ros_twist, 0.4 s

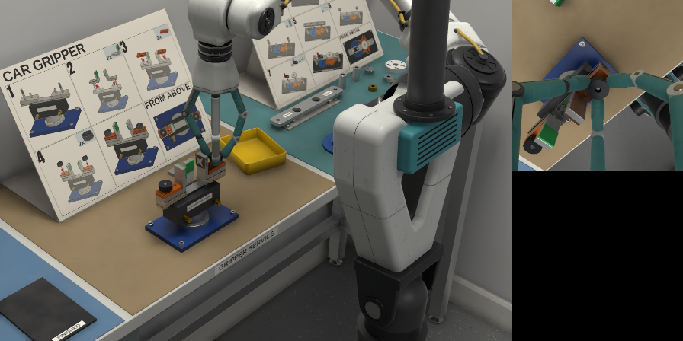R 406 31 127, 0 0 -100, -96 -27 0, 20, tips 0 -16 199, 15 9 199, -13 8 199. Camera -554 968 976, 56 -62 -55, -73 -69 2

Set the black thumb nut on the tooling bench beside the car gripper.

twist: {linear: {x: 0.000, y: -0.002, z: 0.009}, angular: {x: 0.00, y: 0.00, z: 1.21}}
gripper: {position: 0.005}
thumb: {thumb_x: 0.000, thumb_y: 0.003, thumb_z: -0.001}
index: {index_x: -0.009, index_y: -0.003, index_z: -0.002}
middle: {middle_x: 0.006, middle_y: -0.005, middle_z: -0.003}
